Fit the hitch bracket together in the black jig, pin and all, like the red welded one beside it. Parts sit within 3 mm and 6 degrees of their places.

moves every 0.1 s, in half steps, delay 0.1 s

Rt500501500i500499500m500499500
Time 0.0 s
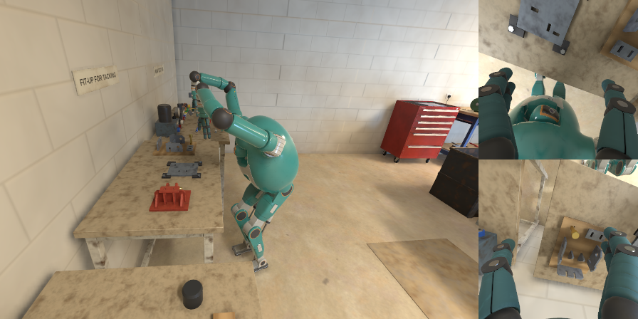C525 R426594644500600500543500410126t500425646i512574647m488574647e482557688 L449602556500600500457500590126t500575645i512426647m488426647e480563491

Rt500509500i500491500m500491500 L505500492e509494489
R500496500t500512500i500488500m500488500 L512500479e520484478
Rt500511500i500489500m500489500 L524496460e532482461
Rt500508499i500490499m500490499 L534496443
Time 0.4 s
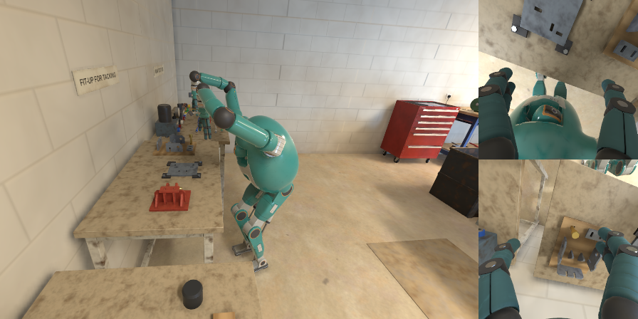C525 R426593644500600500543500410109t500436646i512562647m488562647e482557688 L452601552500600500457500590126t500575645i512426647m488426647e484561487

Rt500507500i500489500m500489500 L541496428
Rt500506500i500489500m500489500 L546494416
Rt500506500i500488500m500488500 L551494410
Rt500507500i500489500m500489500 L553494411
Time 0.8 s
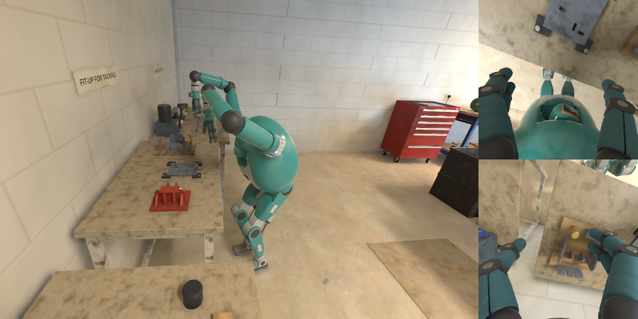C525 R426593644500600500543500410091t500443646i512551647m488551647e482557688 L460601537500600500457499590126t500575645i512426647m488426647e491562475

Rt500508500i500489500m500489500 L553494411e575508431
Rt500508500i500488500m500488500 L551494412
Rt500509500i500488500m500488500 L551494412
Rt500509500i500488500m500488500 L551496410
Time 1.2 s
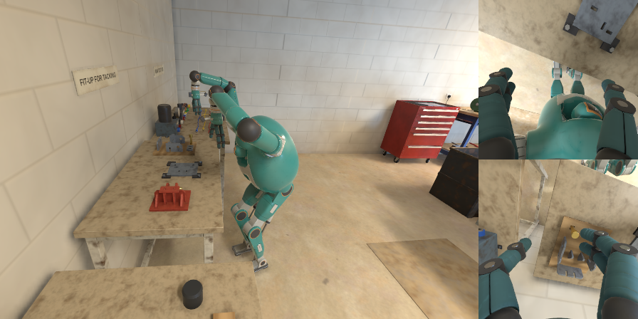C525 R426593644500600500543500410066t500453646i512536647m488536647e482557688 L473599515500600501457499590126t500575645i512426647m488426647e512566456

Rt500509500i500488500m500488500 L553494411
Rt500510500i500488500m500488500 L552494413e594518461
Rt500512500i500494500m500494500 L551494412e595518469
Rt500512500i500494500m500494500 L551494412e595520477
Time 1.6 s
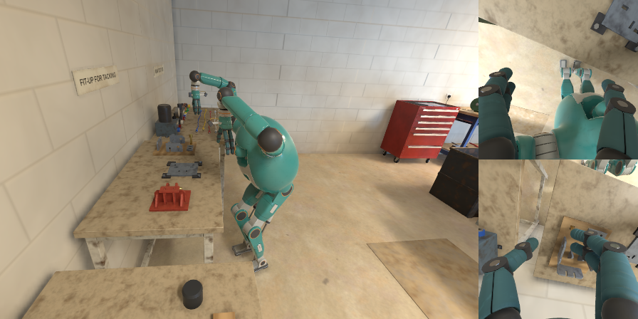C525 R426593644500600500543500410041t500465646i512523647m488523647e482557688 L485598495500600501457499590126t500575645i512426647m488426647e532570446

Rt500513500i500496500m500496500 L548496416
Rt500502499i500498499m500498499 L543496426
Rt500510497i500490497m500490497 L532496443
Rt500505500i500499500m500499500 L522498460e544504500
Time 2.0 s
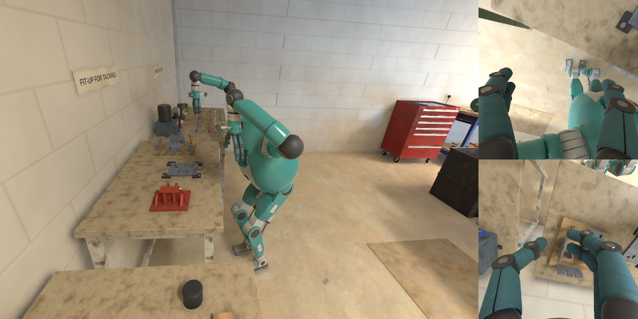C525 R426593644500600500543500410027t500475645i512519646m488519646e482557688 L494597479500600501457499590126t500575645i512426647m488426647e549574444

Rt500511497i500494498m500494498 L512498477e528496503
Rt500519493i500487495m500487495
Rt500499501i500503501m500503501 L500500498
Rt500494503
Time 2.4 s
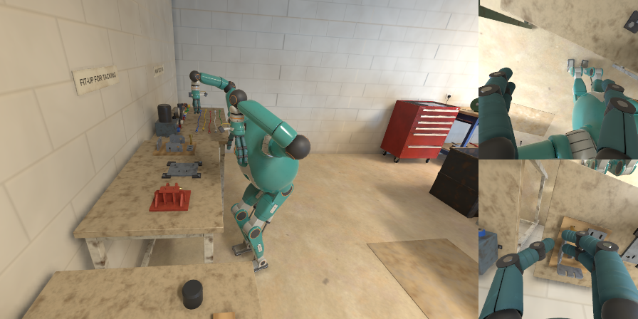C525 R426593644500600500543500410002t500490641i512510643m488510643e482556688 L496597476500600500457500590126t500575645i512426647m488426647e553574444

L500500500
B500500494
B499501479
B497502463
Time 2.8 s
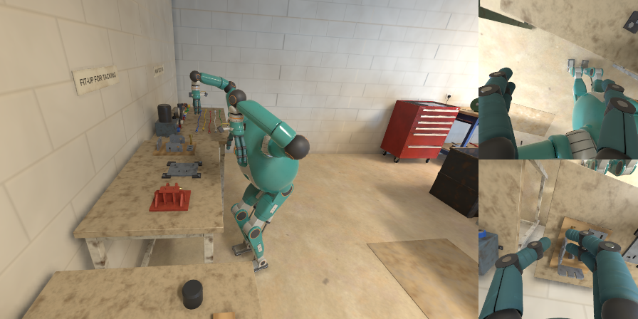C525 R428593647500600500540500408021t500480645i512519647m488519647e485556690 L493597477500600500460500592126t500575645i512426647m488426647e550574444

B497503456
B497503461
B498501477
hold
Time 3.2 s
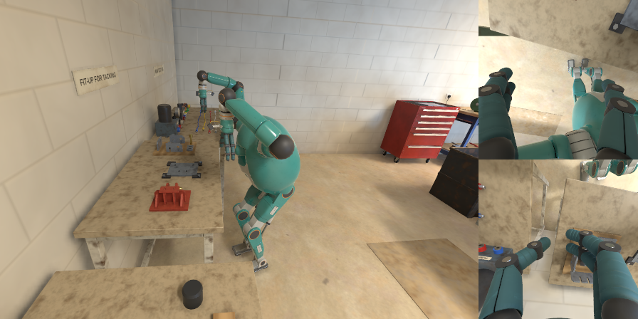C525 R438593658499600500530500405022t500480645i512519647m488519647e499556695 L484597482500600500470500595126t500575645i512426647m488426647e536574443

hold
hold
hold
hold
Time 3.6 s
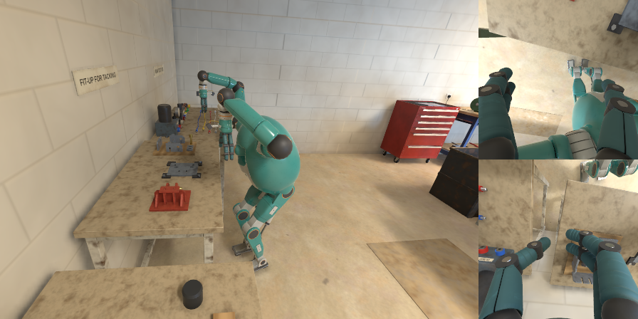C525 R437593658500600500530500405022t500480645i512519647m488519647e499556695 L484597482500600500470500595126t500575645i512426647m488426647e536574443

hold
hold
hold
R496502502496502500500
R490506503492504499500e489514511
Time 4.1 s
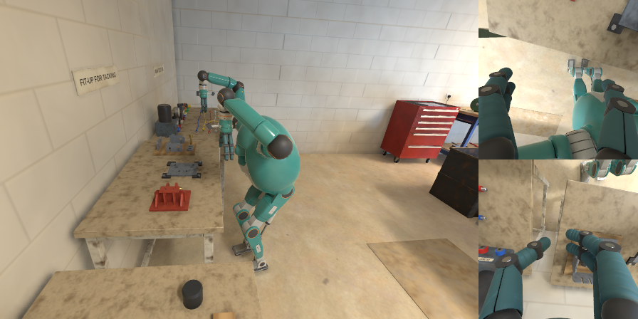C525 R437594658500600499530499404022t500480645i512519647m488519647e499557695 L484597482500600500470500595126t500575645i512426647m488426647e536574443

R481510506488504499500e478526518
R473514506484506496500e470534519
R466518503478508494500e462540520
R458524500477508492500e454546522
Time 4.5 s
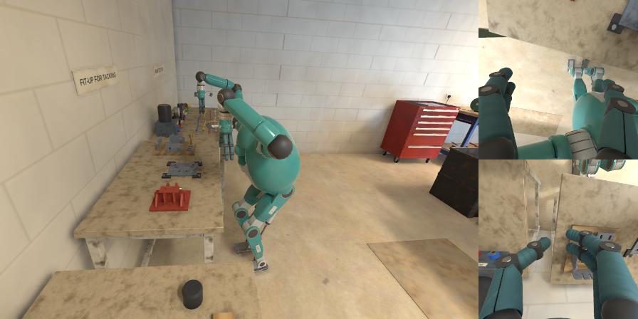C525 R431596659502599487525487404022t500480645i512519647m488519647e492564699 L484597482500600500470500595126t500575645i512426647m488426647e536574443

R452530495477508492500e444550519
R445536487477508488500e433556512
R440538474477506486500e424554501
R437540462479504484500e417552490
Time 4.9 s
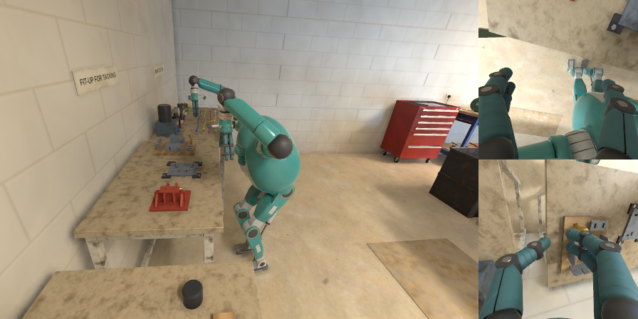C525 R420604656510594469518467407022t500480645i512519647m488519647e478575702 L484597482500600500470500595126t500575645i512426647m488426647e536574443

R436538450484502482500e410546477
R436538436490500483500e407536463
R439534426496500484500e408524451
R444526416502498484500e413514440
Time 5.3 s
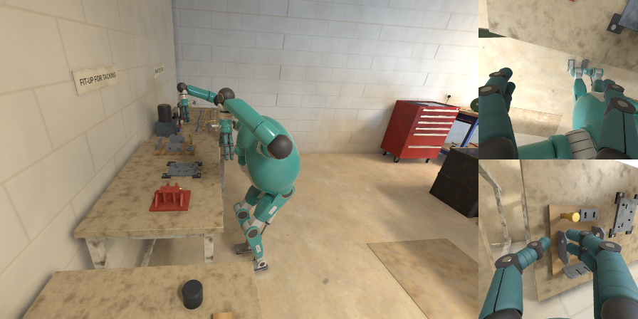C525 R406611642522589460512457410022t500480645i512519647m488519647e458584694 L484597482500600500470500595126t500575645i512426647m488426647e536574443

R450520413505498486500e416504430
R456514411511498489500e427492423
R462506412515498493500e435482418
R470498417516498498500e447474419
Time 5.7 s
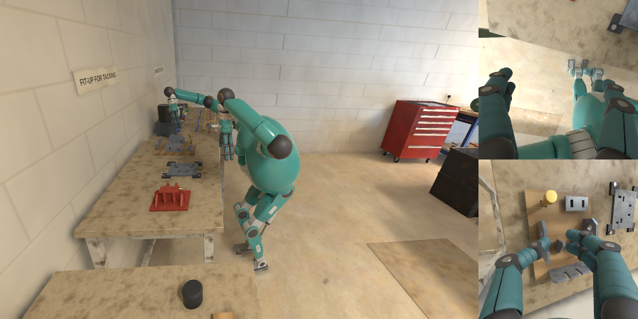C525 R396614623531589467510463408022t500480645i512519647m488519647e441582677 L484597482500600500470500595126t500575645i512426647m488426647e536574443

R475492423518500500500e461470422
R480488434518500502500e471464425
R485486442518500504500e480468434
R488484453516502505500e487472445
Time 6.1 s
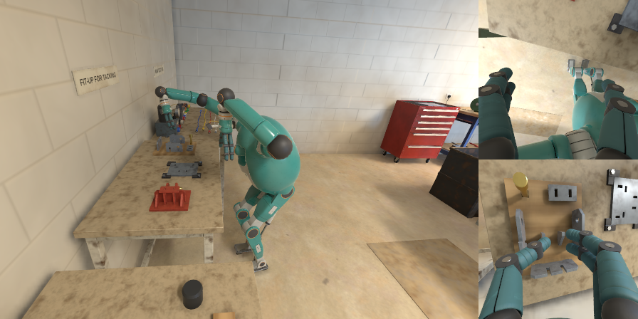C525 R392612609531593480510476403022t500480645i512519647m488519647e434575661 L484597482500600500470500595126t500575645i512426647m488426647e536574443

R491486463514502505500e492478455
R494488475510500505500e495484467
R496490484506500505500e498484478
hold
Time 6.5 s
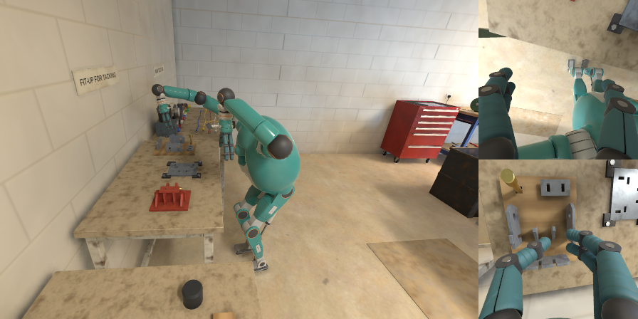C525 R390610603528595487510484402022t500480645i512519647m488519647e432571653 L484597482500600500470500595126t500575645i512426647m488426647e536574443

R500498498
hold
hold
R500512500
